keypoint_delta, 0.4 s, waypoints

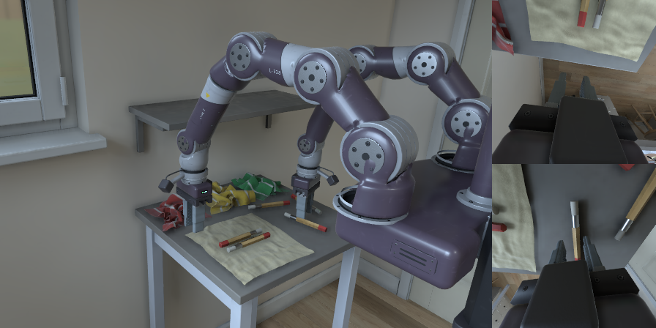R 208 581 1156, 1 100 -1, 53 0 85, 36. L -110 523 944, 0 100 -1, 62 -1 -78, 31. Base. Camera 1407, 2 35 94, 100 -5 0

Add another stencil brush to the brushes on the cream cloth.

R506507504494500503504501496 L500500500 B500500500
